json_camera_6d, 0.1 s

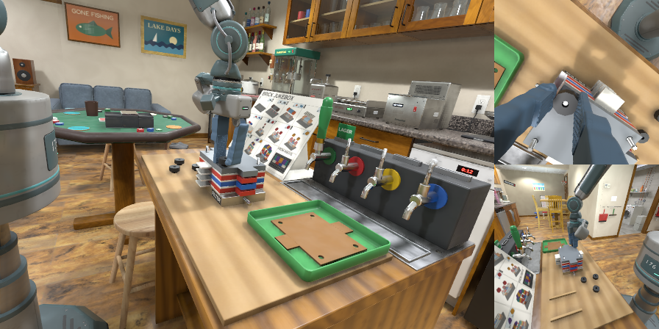R -61 -15 611, -11 95 30, -74 -28 62, 28. Camera 295, 10 -95 -30
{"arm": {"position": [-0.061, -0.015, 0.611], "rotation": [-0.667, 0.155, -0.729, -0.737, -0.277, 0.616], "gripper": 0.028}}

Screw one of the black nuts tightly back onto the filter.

{"arm": {"position": [-0.054, -0.016, 0.615], "rotation": [-0.947, 0.002, -0.321, -0.305, -0.318, 0.898], "gripper": 0.001}}
